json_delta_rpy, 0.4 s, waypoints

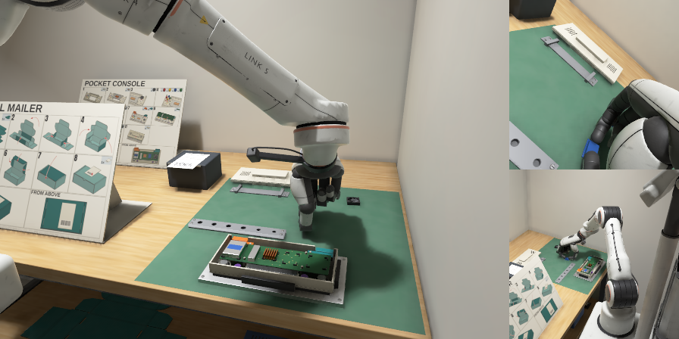R 514 -521 803, 2 0 -100, 100 9 2, 5, tips 24 46 155, 26 83 157, 9 61 100, -14 57 89, -30 56 81. Base. Camera -175 -573 1199, 91 21 -36, 21 -98 -4

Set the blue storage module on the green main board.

{"arm": {"position": {"x": -19.5, "y": -4.3, "z": 40.0}, "grip": 0.00, "thumb": {"thumb_x": 0.9, "thumb_y": 9.0, "thumb_z": -4.0}, "index": {"index_x": 1.9, "index_y": -7.9, "index_z": -3.9}, "middle": {"middle_x": 0.0, "middle_y": 0.1, "middle_z": -7.3}, "ring": {"ring_x": -0.9, "ring_y": 1.0, "ring_z": -6.8}, "little": {"little_x": 0.2, "little_y": 1.7, "little_z": -5.6}}, "base": {"forward": 0.0, "left": -0.1, "turn_left": 0.0}}
